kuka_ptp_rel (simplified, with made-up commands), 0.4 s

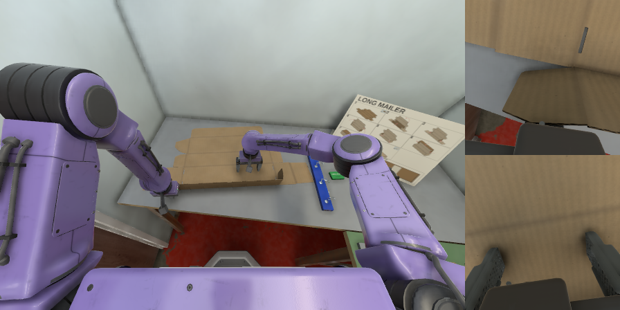R joints 90 17 60 74 -61 -72 72, 548 -80 14, 0 0 -100, 5 -100 0, 94. L joints 131 -5 -3 125 -7 2 11, 399 271 26, 14 9 -99, 6 -100 -8, 0. Torso joints 778. Base. Head 0 53. Camera 122 0 686, 61 0 -80, 0 -100 0

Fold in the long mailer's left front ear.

R: PTP_REL {A1 -0.04, A2 0.17, A3 0.02, A4 0.02, A5 -0.01, A6 0.08, A7 -0.18}
R: GRIP(93.6)
L: PTP_REL {A1 -3.48, A2 18.75, A3 4.97, A4 -14.85, A5 -1.21, A6 -19.35, A7 -2.03}
